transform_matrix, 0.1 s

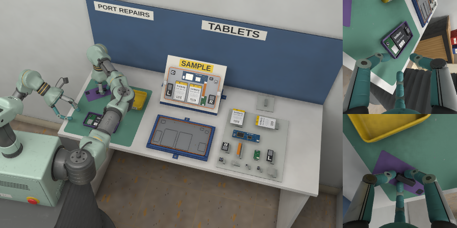R 628 -101 17, 0 0 -100, -58 81 0, 23, tips 0 -19 147, 17 10 147, -18 10 147. L 428 -25 68, -16 -78 -60, -12 -59 80, 50, tips 0 33 147, 29 -17 147, -29 -16 147. Base. Camera -597 -644 1499, 60 10 -79, 17 -99 0
right matrix: -0.814 -0.580 0.001 0.628 -0.580 0.814 0.004 -0.101 -0.003 0.003 -1.000 0.017; gripper: 0.023; thumb: 0.000 -0.019 0.147; index: 0.017 0.010 0.147; middle: -0.018 0.010 0.147
left matrix: 0.980 -0.119 -0.158 0.428 -0.198 -0.590 -0.783 -0.025 0.000 0.799 -0.601 0.068; gripper: 0.050; thumb: 0.000 0.033 0.147; index: 0.029 -0.017 0.147; middle: -0.029 -0.016 0.147
base: 0.000 0.000 0.000

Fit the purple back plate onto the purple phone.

right matrix: -0.814 -0.580 0.001 0.628 -0.580 0.814 0.003 -0.101 -0.003 0.002 -1.000 0.017; gripper: 0.015; thumb: 0.000 -0.014 0.147; index: 0.013 0.007 0.147; middle: -0.014 0.007 0.147
left matrix: 0.980 -0.119 -0.158 0.428 -0.198 -0.590 -0.783 -0.025 0.000 0.799 -0.602 0.068; index: 0.028 -0.016 0.147; middle: -0.028 -0.016 0.147
